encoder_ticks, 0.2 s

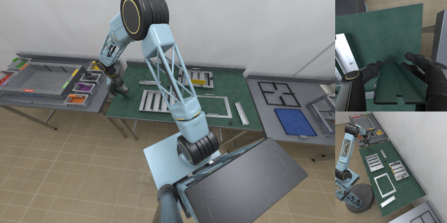R joints -4 42 23 96 -21 46 -11, 718 246 120, 0 0 -100, 67 74 0, 45, tips 0 -33 175, 30 44 178, 0 35 179, -30 44 178. Torso joints 551. Base. Camera 0 173 836, 46 -23 -86, -44 -90 0
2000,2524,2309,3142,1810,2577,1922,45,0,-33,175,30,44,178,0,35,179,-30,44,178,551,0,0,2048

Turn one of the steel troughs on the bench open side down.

1968,2548,2291,3173,1796,2520,1958,30,0,-25,173,30,43,178,0,24,176,-30,44,178,551,0,0,2048
